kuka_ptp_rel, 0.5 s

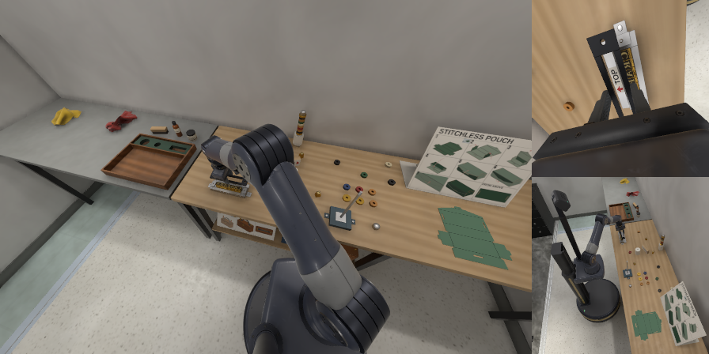R joints -53 58 61 -9 56 148, 446 456 89, 17 0 -99, -99 2 -17, 37. Torso joints 528. Base. Camera 12 173 745, 58 14 -80, 24 -97 0

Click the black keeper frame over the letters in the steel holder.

PTP_REL {A1 -2.63, A2 0.63, A3 4.45, A4 -4.76, A5 -6.21, A6 6.73}
GRIP(0.0)
